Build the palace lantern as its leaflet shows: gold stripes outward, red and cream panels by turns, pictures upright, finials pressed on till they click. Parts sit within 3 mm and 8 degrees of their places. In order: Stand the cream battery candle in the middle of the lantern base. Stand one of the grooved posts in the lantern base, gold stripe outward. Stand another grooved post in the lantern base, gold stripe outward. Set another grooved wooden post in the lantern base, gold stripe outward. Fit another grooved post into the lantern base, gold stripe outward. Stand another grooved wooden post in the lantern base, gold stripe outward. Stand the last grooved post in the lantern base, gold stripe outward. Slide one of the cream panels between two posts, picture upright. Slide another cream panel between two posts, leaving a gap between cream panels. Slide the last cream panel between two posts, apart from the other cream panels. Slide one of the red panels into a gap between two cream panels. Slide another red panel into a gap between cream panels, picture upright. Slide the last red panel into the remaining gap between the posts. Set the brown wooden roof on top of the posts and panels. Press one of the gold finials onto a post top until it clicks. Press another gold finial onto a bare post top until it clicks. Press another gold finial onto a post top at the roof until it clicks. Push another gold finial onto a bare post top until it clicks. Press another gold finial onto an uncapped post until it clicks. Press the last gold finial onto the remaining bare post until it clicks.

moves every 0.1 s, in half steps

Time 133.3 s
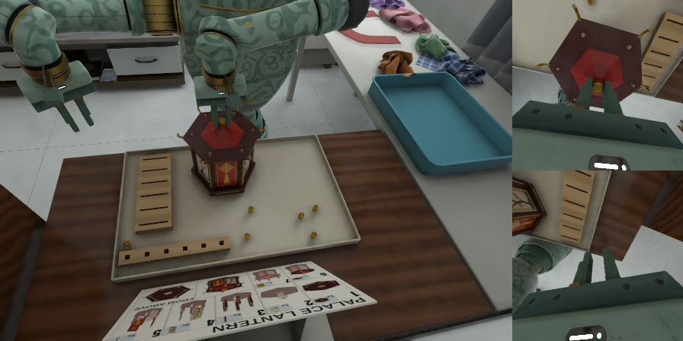C553 R411622362500600500424500435020e370591417 L486632381501600502402501481020e551568409

hold
hold
hold
L500502500500500500518
hold
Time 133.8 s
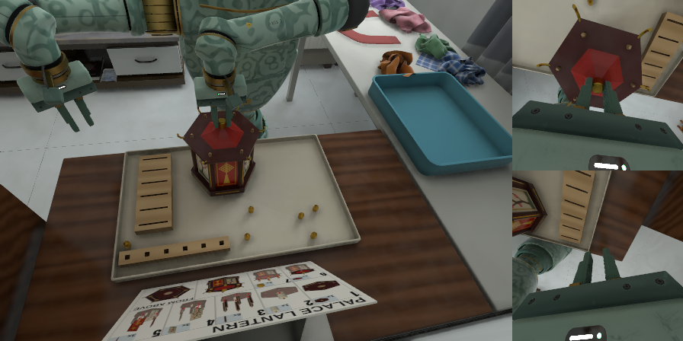C553 R411622362500600500424500435020e370591417 L486633381500600502402501480020e551569409

hold
hold
L502484502
L502458502
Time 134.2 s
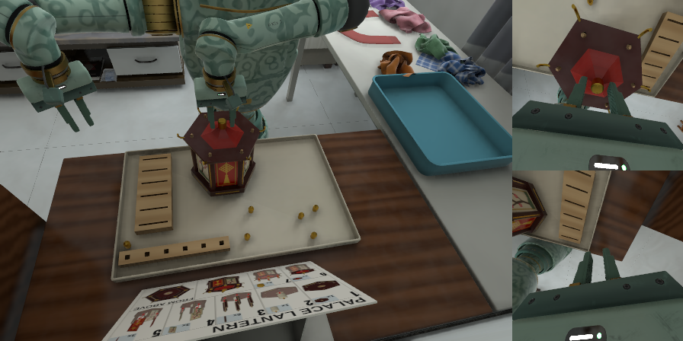C553 R411622362500600500424500435020e370591417 L486632381501600502402501481038e551568409

L500434502
L500420502e497478512
L515428493500500500496e505486507
L540448475
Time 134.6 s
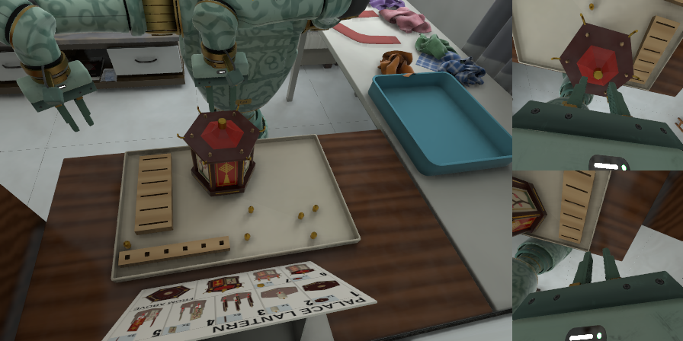C553 R411622362500600500424500435020e370591417 L486618381500600502402501481034e552564411

L568480456
L589512442
L600542437
L600560437
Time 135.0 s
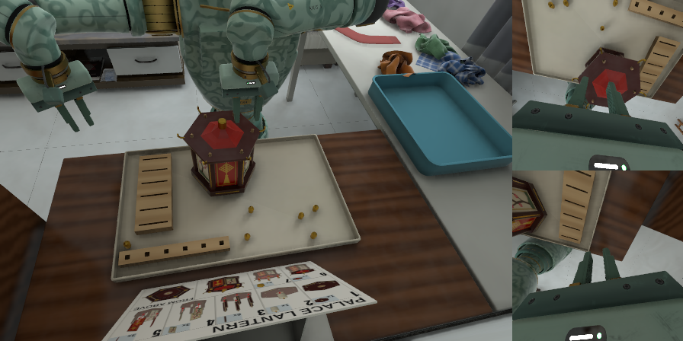C553 R411622362500600500424500435020e370591417 L503619370500600502402500481034e563567410

L593572442
L589580446
L583588449
L579594451
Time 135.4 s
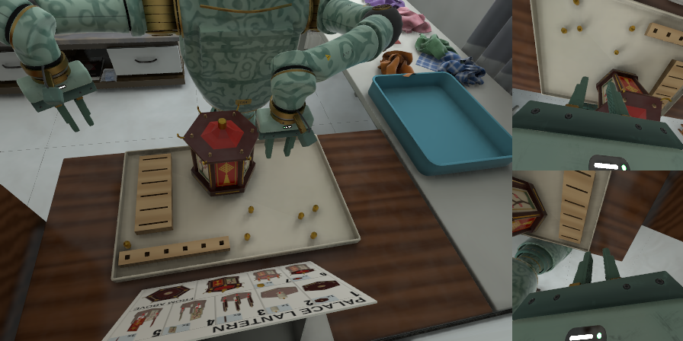C553 R411622362500600500424500435020e370591417 L522635357500600502402500481034e574580407

L572600454498498500500
L570604456
L564606461
L555606465
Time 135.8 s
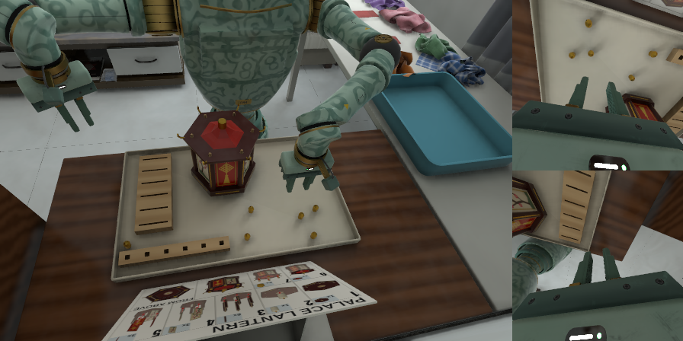C553 R411622362500600500424500435020e370591417 L534654349499600501402500480034e579595405

L542594474
L525574484
L511550493
L500528498
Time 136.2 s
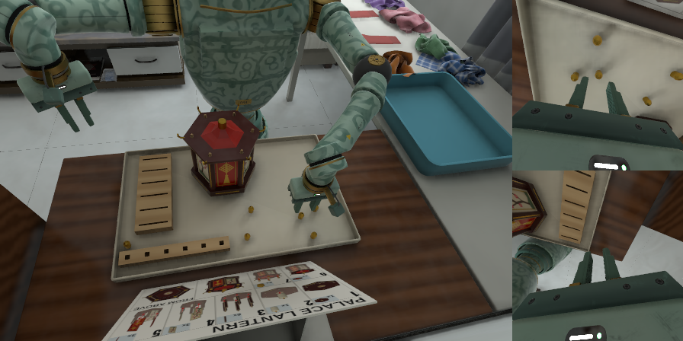C553 R411622362500600500424500435020e370591417 L542673344499600501402500480034e579606405

L498514500
L498506502
hold
hold
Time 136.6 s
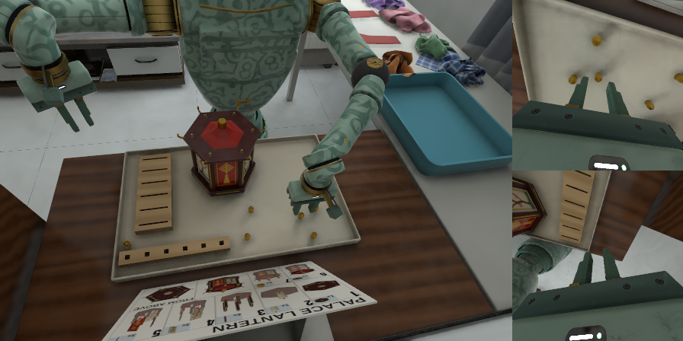C553 R411622362500600500424500435020e370591417 L542675344499600501402500480034e579607405

hold
hold
L500512498
L500526498
L498534498
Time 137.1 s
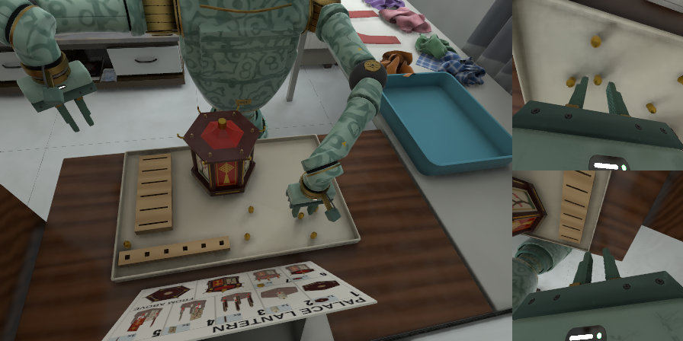C553 R411622362500600500424500435020e370591417 L542679343499600501402499480034e578609405

L500530498498500498500
L500522500
L500512500
hold
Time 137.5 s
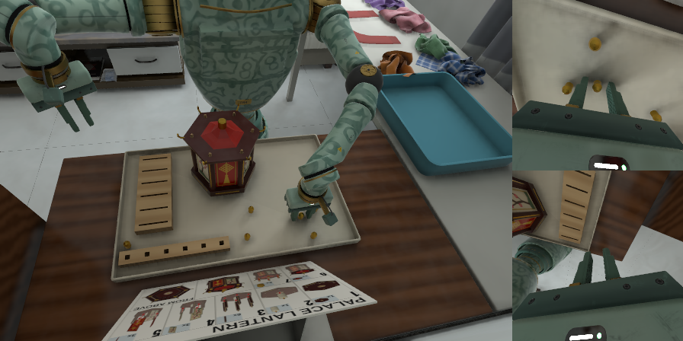C553 R411622362500600500424500435020e370591417 L542683343500600500402500480034e577612404

L500500502500500500466
hold
hold
hold
L500496500
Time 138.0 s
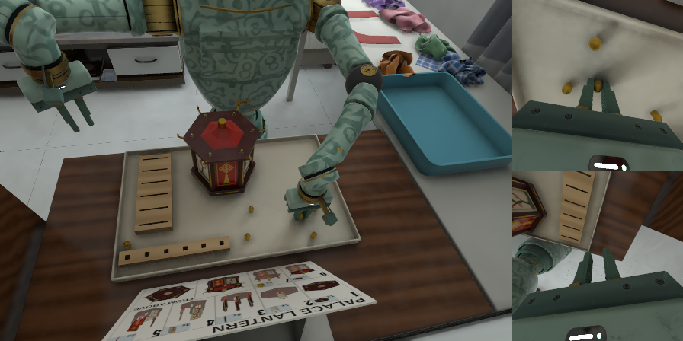C553 R411622362500600500424500435020e370591417 L542683343500600500402500480015e577612404

L500478500
L498456502
L487426509
L473406516
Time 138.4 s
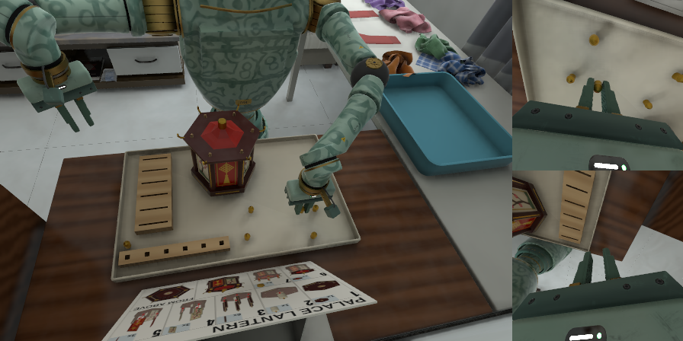C553 R411622362500600500424500435020e370591417 L541675344500600500402500480015e578607405

L460392521e498428500
L450388526
L441388531
L435392534
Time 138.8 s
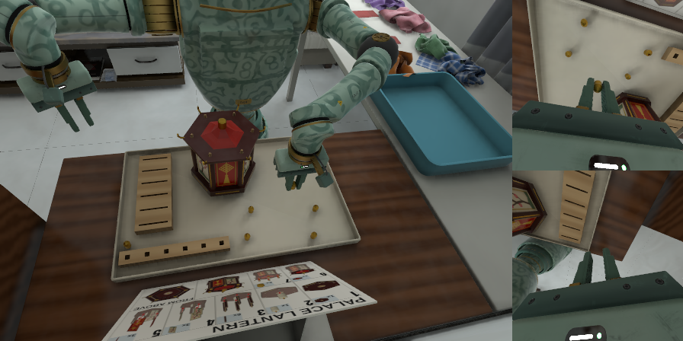C553 R411622362500600500424500435020e370591417 L530650350500600500402500480015e577592405

L428396538500500502500
L422402543
L414414547
L407430550
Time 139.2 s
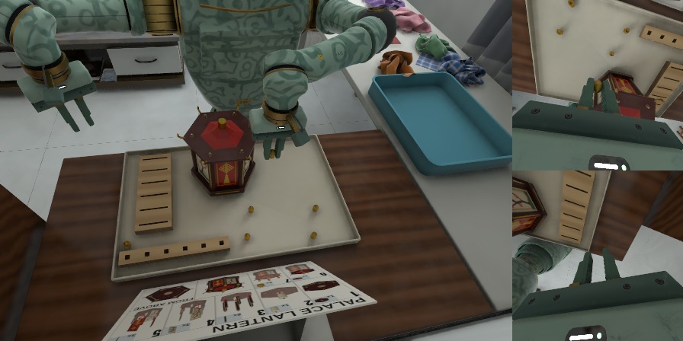C553 R411622362500600500424500435020e370591417 L516633357500600499402500480015e570579406

L405460550
L416492547
L445520531
L475532514
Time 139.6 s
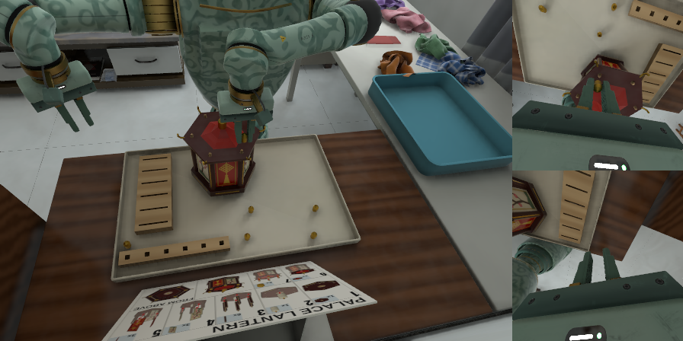C553 R411622362500600500424500435020e370591417 L499630367500600500402500480015e560575406

L494530503
L500520502
L500510502
L500504502
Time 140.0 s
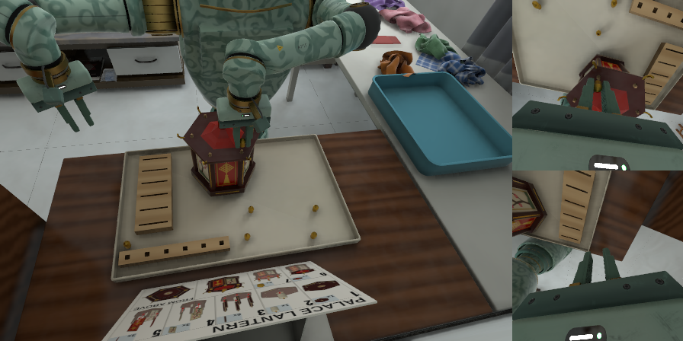C553 R411622362500600500424500435020e370591417 L499634367500600500402500480015e560577405

hold
hold
hold
L500506498
L500512496
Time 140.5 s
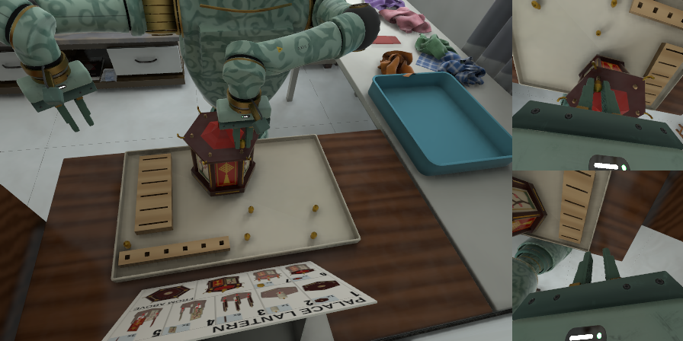C553 R411622362500600500424500435020e370591417 L499635367500600500402500480015e560578405

L498514496
L498514498
L500512500
L500512502
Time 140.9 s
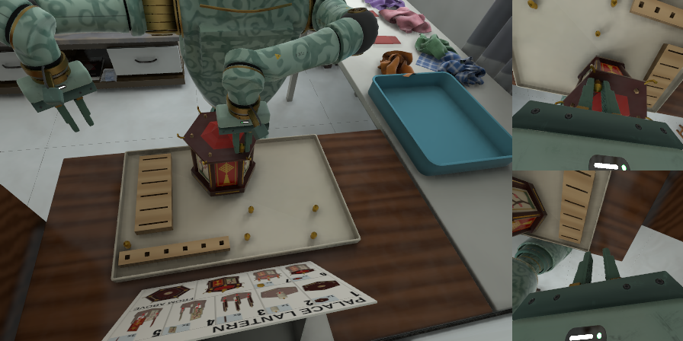C553 R411622362500600500424500435020e370591417 L498638366500600500402500480015e560580405

L500510502
L500512502
L500512500
L500512500
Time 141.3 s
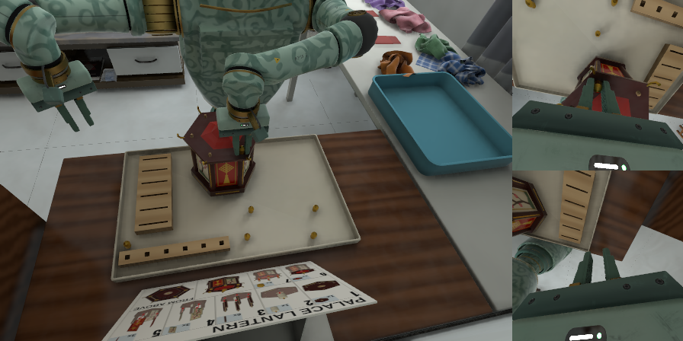C553 R411622362500600500424500435020e370591417 L498640366500600500402500480015e560581404

L500516502
L500520500
L500522500
L500524500
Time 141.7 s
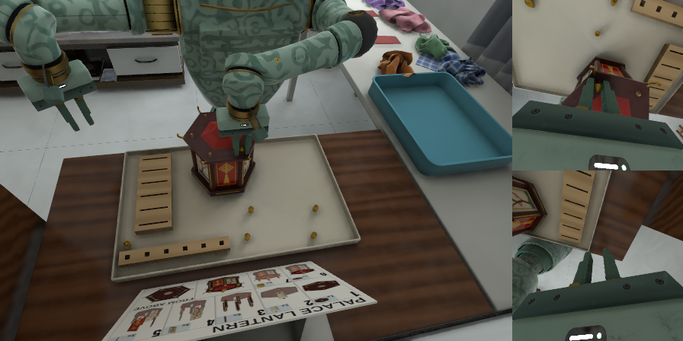C553 R411622363500600500424500435020e370591417 L498641366500600500402500480015e560581404

L502524500
hold
hold
hold
L500510500
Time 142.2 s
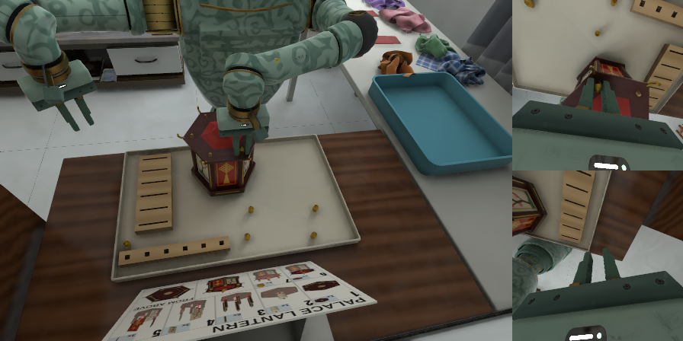C553 R411622363500600500424500435020e370591417 L498641366499600499402499480015e560581404

L500500500
L500496500
L502494502
hold
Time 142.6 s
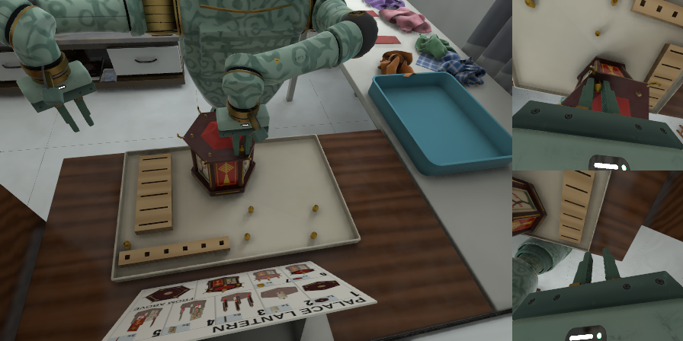C553 R411622362500600500424500435020e370591417 L498640366500600500402500480015e560581404

hold
L500496500
hold
hold
hold
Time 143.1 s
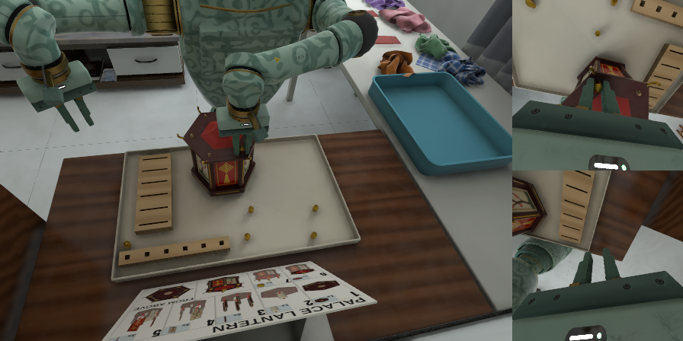C553 R411622362500600500424500435020e370591417 L498640366500600500402500480015e560581404

L500496502
L500494502
L500492502
hold
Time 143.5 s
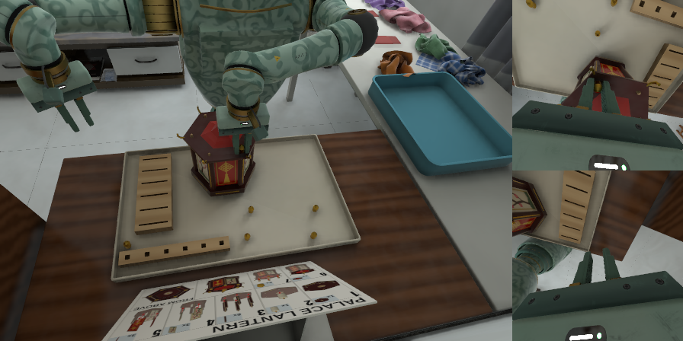C553 R411622362500600500424500435020e370591417 L498639366500600500402500480015e560580404

L502494500
hold
hold
hold
L500502502
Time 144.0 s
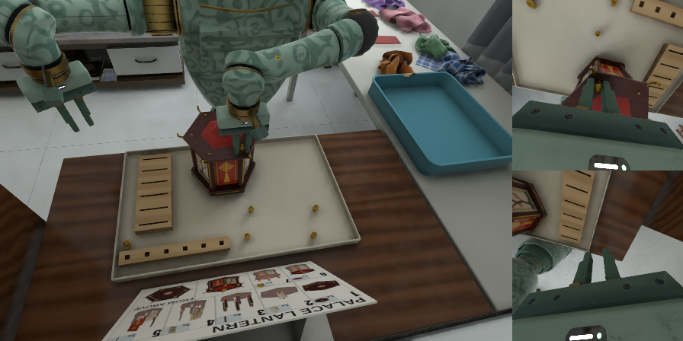C553 R411622362500600500424500435020e370591417 L498639366500600500402500480015e560580404

L500506502
L500508502
L500506500500500500512
hold
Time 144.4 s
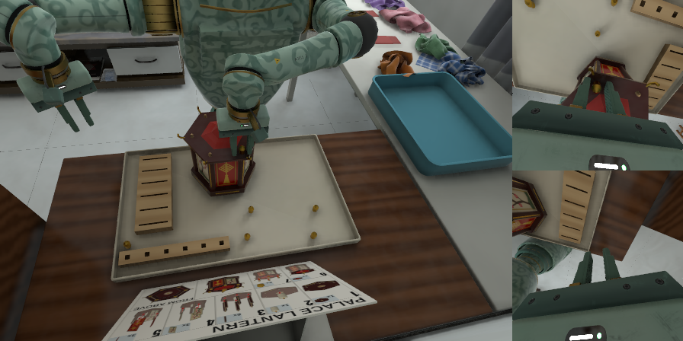C553 R411622362500600500424500435020e370591417 L498641366500600500402500480027e560581404

hold
hold
L502496502
L502472502
L500446502
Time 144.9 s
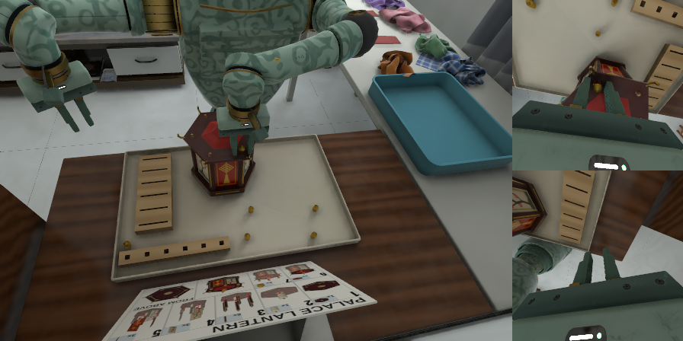C553 R411622362500600500424500435020e370591417 L498639366500600500402500480027e560580404

L500424502
L502422500500502500507
L518448496500506500500
L539484491500512500500
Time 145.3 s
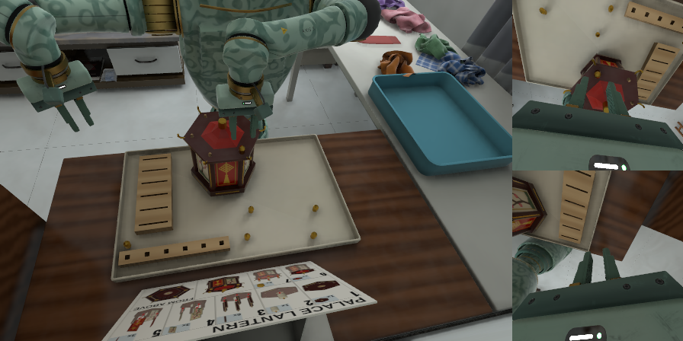C553 R411622362500600500424500435020e370591417 L500625366500600500402500482034e559573407

L568526482502522500500
L588554476502532498500
L601572473500536498500
L601578473500538500500
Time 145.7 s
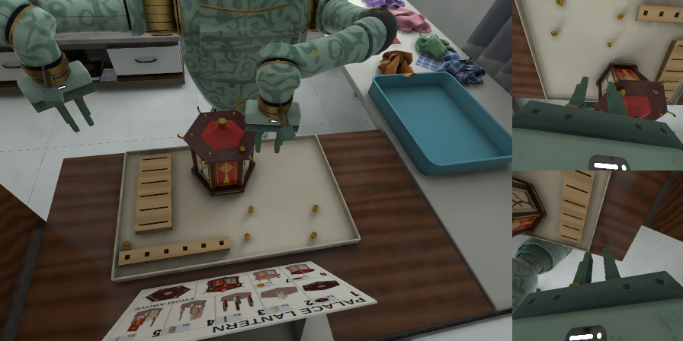C553 R411622362500600500424500435020e370591417 L514632361500600500400500499034e573581406

L601584475500538500500
L599586475500538498500
L596588476500538498500
L594590476500536498500
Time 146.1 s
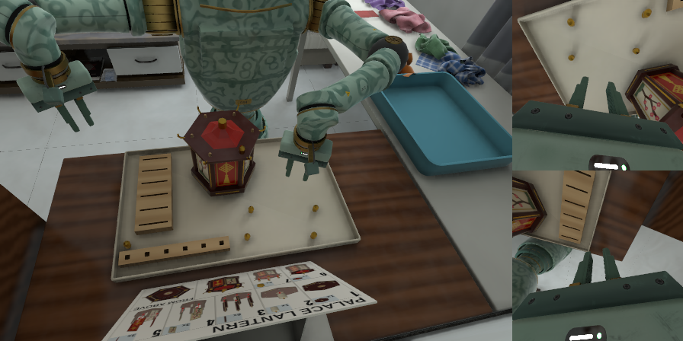C553 R411622362500600500424500435020e370591417 L536652355500600500404500529034e586597407

L588590478500532500500
L578588481500528500500
L553576487500518500500
L529560494
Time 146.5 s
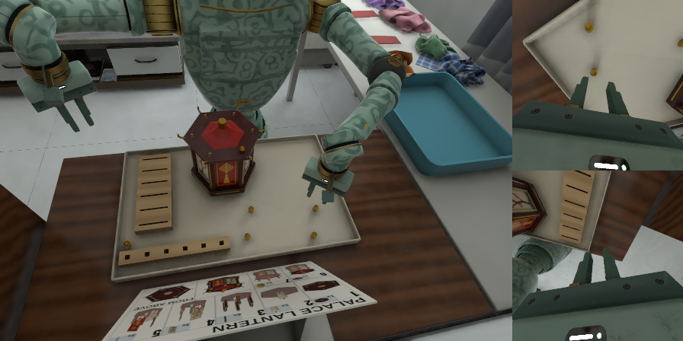C553 R411622362500600500424500435020e370591417 L552670350499600501412499547034e592610411

L508536499498502498500
L500520500
L498508500
L500504500
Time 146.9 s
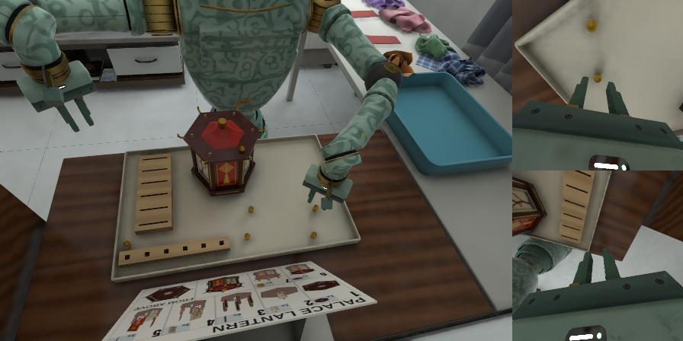C553 R411622362500600500424500435020e370591417 L553675350500600500412500548034e592613411

L500500500
hold
hold
L500510500
L498524498
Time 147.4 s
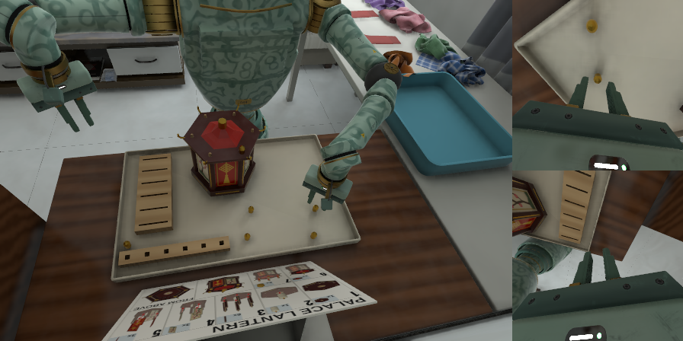C553 R411622362500600500424500435020e370591417 L553676350500600500412500548034e592614411

L498530498
L500528498
L502518500
L500510500
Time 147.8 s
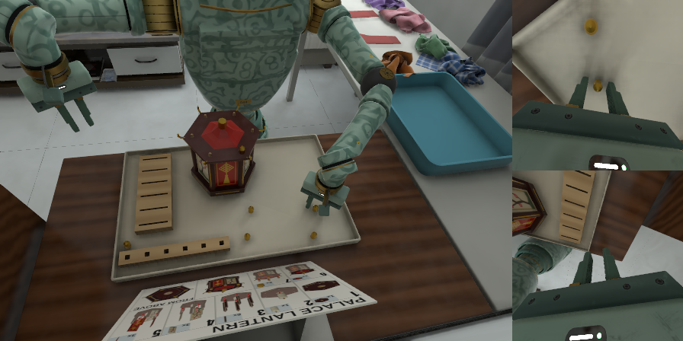C553 R411622362500600500424500435020e370591417 L553682349500600500412500548034e590617411

hold
L500502502500500500466
L500500502
hold
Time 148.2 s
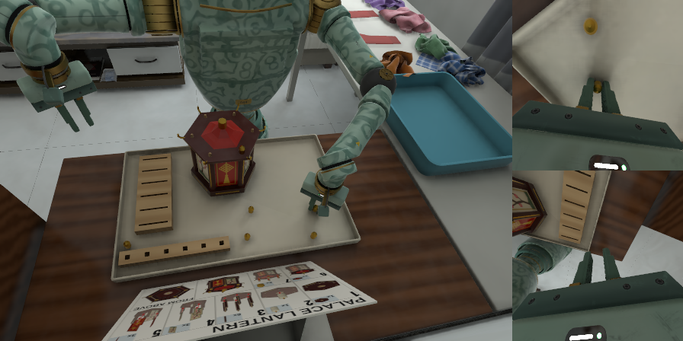C553 R411622362500600500424500435020e370591417 L553683349500600500412500548015e590618411

hold
L500494500
L500478500
L496456504
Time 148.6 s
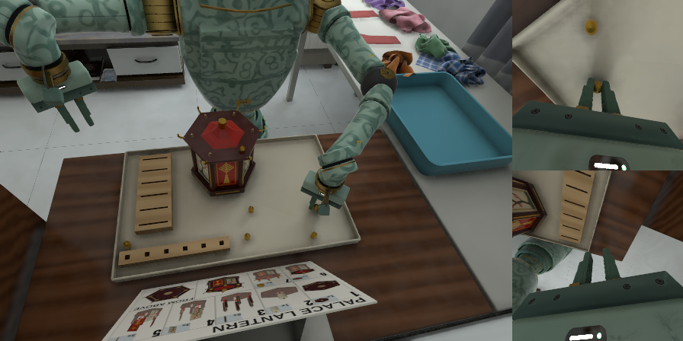C553 R411622362500600500424500435020e370591417 L553680349500600500412500548015e590617411

L478434516
L459418529
L440410543
L425406552
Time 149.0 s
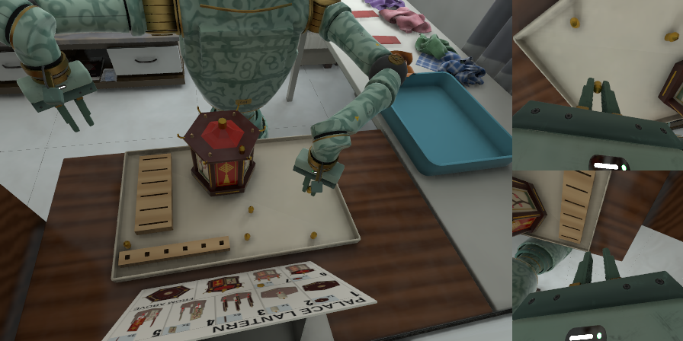C553 R411622362500600500424500435020e370591417 L544663356500600499412501548015e592608410

L416408559502500502500
L414410563
L414414563
L410416564
